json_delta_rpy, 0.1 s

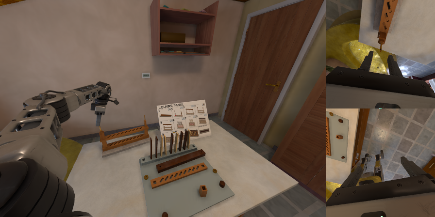R 320 -220 411, 0 0 -100, 0 -100 0, 110. L 298 708 238, -30 14 -94, -42 -91 0, 41. Base. Head 39 25. Camera 112 58 583, 70 57 -42, 63 -78 0

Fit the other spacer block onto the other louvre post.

{"left": {"position": {"x": 4.4, "y": -15.4, "z": 2.2}, "rotation": {"roll": 0.3, "pitch": 0.4, "yaw": -0.7}}}
